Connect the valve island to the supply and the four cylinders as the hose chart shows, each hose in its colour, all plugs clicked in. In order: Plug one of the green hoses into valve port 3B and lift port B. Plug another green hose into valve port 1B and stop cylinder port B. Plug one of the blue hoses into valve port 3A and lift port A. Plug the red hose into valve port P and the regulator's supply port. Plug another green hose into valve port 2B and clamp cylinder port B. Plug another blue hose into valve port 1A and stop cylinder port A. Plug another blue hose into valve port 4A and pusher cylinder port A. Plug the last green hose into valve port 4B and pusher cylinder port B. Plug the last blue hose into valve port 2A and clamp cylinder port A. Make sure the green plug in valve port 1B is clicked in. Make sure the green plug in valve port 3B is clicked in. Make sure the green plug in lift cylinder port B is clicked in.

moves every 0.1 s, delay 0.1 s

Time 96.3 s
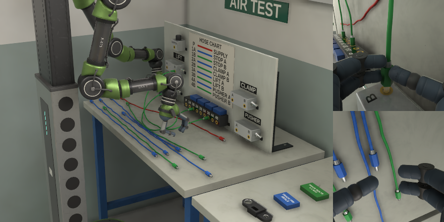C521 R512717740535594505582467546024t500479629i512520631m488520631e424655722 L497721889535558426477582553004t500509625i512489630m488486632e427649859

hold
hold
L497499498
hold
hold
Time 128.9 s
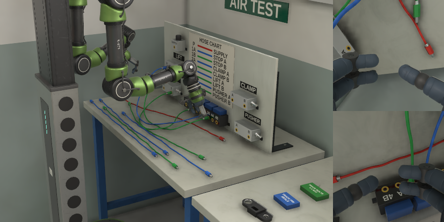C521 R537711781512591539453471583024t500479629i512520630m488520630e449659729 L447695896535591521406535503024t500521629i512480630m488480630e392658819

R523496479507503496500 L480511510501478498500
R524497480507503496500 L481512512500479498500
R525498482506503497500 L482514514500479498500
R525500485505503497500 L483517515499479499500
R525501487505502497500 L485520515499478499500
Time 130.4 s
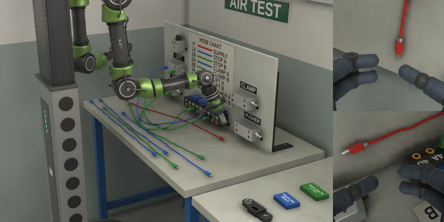C521 R558713771521584550455463581024t500479629i512520630m488520630e457659732 L435717908515594531422531445024t500521629i512480630m488480630e397659825

hold
hold
hold
L499500500
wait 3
R499506504 L500499500
R500513508
R502521512
R505526512
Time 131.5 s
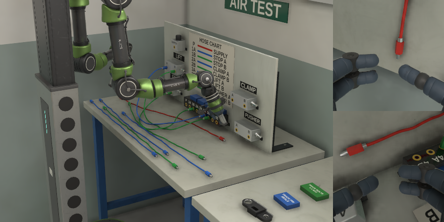C521 R559717774520584550455463581024t500479629i512520630m488520630e458659732 L435717908515594531422531445024t500521629i512480630m488480630e398659826

R506526510
R506524507
R505523504
R504523502
R502520501
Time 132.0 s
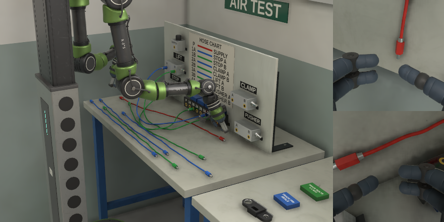C521 R561727777520584550455463581024t500479629i512520630m488520630e463658734 L435717908515594531422531445024t500521629i512480630m488480630e398659826

R500517500
R499511499
R499506499
R495502497
R490500495
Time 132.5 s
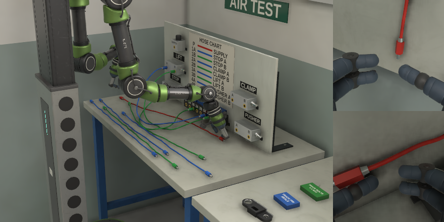C521 R562733777520584550455463581024t500479629i512520630m488520630e464658734 L435717908515594531422531445024t500521629i512480630m488480630e398659825

R484500491
R480500489
R479500488
R479500488
R483500491
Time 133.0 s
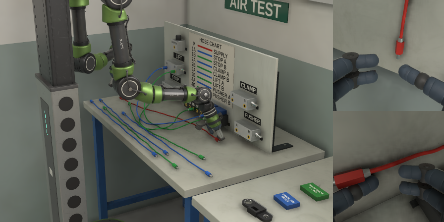C521 R555733773521584550455463581023t500480629i512520630m488520630e455659731 L435717908516594531422531445024t500521629i512480630m488480630e398659825

R488499493
R494494497t500499500
R498488499501501500500t500499501
R499485500500507502500
R498485499499514504500
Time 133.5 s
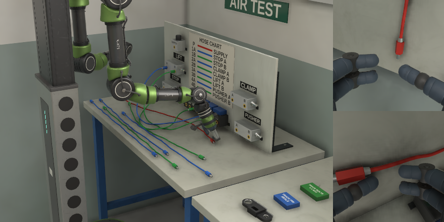C521 R551731771521584550456463582024t500479630i512520630m488520630e452659730 L435717908515594531422531445024t500521629i512480630m488480630e398659826

R498486499498519506500
R499488498498520506500t500500499
R499489498498520506500
R499490498497520507500
R499490498497521507500
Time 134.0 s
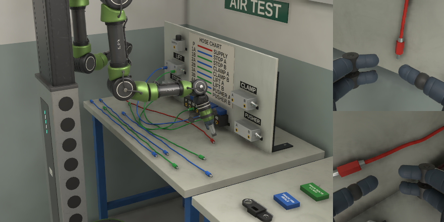C521 R551726771527587541483462591024t500479629i512520630m488520630e454659731 L435717908515594531422531445024t500521629i512480630m488480630e398659826

R499491498497521507500
R499491498498521506500
R500491497498521507500
R499492497498521507500
R500492497498520507500
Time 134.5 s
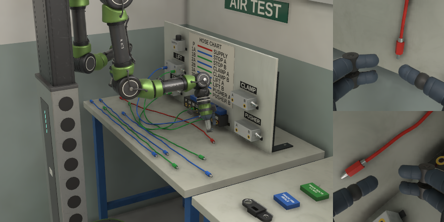C521 R551722770529591529517466592024t500479629i512520630m488520630e460658734 L435717908516594531422531445024t500521629i512480630m488480630e398659826

R499493496498520507500
R500492495498520506500
R499493495498521507500
R499492495498521506500
R499493494500521503500
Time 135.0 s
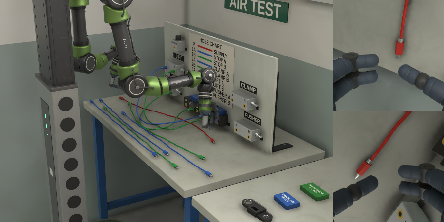C521 R551719768527595517547472583024t500479629i512520630m488520630e466658737 L435717908516594531422531445024t500521629i512480630m488480630e398659826

R499493493502521499500
R499494492504520496500
R498494491505520495500
R498496491505519495500
R498497491504517497500
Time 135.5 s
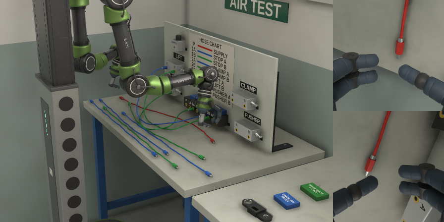C521 R551716765534593512570467564024t500479629i512520630m488520630e464658735 L435717908516594531422531445024t500521629i512480630m488480630e398659825

R499500492503514498500
R500501494502511499500
hold
R499501498
hold
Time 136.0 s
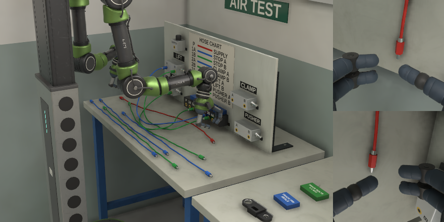C521 R551717762538592509579463549024t500479629i512520630m488520630e463658734 L435717908515594531422531445024t500521629i512480630m488480630e398659826

hold
hold
R499506500500505504500 L499504499498500501500
R499512500499509507500 L499509500496500502500
R500517501499513508500 L500513500495500503500
R500518501499514507500 L500515501495499503500
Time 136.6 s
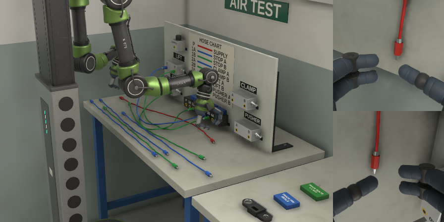C521 R550719762534594506584467544024t500479629i512520630m488520630e467658736 L435719908514595528422528444024t500521629i512480630m488480630e399659828

R499518500500514507500 L500519501493499504500
R498518499500513508500 L500523501492498504500
R499521500499510510500 L499526500492499504500
R500524500497507511500 L499526500493499504500
R500522500497503509500 L499523500495499503500
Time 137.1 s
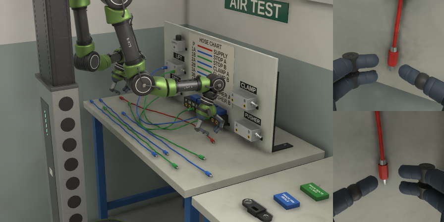C521 R550728762522598499594479528024t500479629i512520630m488520630e476655739 L435728908508598518421517441024t500521629i512480630m488480630e403659835

R500518499 L500518500
R499513499 L499514499
R499509499500500501500 L499509499
hold
Rt500500501
